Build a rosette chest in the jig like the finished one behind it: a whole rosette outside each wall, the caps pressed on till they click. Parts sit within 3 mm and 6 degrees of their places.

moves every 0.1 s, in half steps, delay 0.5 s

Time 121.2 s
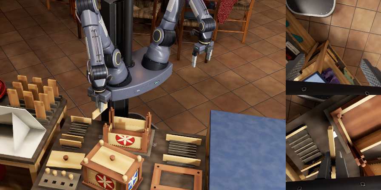C538 R464788581500600500591500458007e444673632 L594768667500600500577500564110e566674731

hold
hold
hold
R499508502
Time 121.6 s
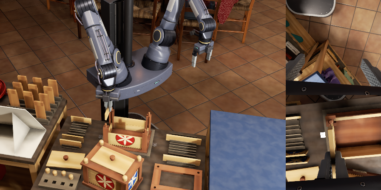C538 R471788580500600501599500484007e443675627 L594768667500600500577500564110e566674731

R499518502
R499526502
R499528502e488512473
R499520502
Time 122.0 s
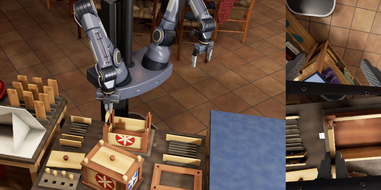C538 R471790580500600500599500484007e443675626 L594768667500600500577500564110e566674731

R499512502
hold
hold
hold
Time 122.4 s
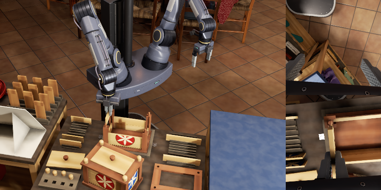C538 R471795580500600500599500484007e442677621 L594768667500600500577500564110e566674731

R500520503
R499542502
R499562502
R499568502
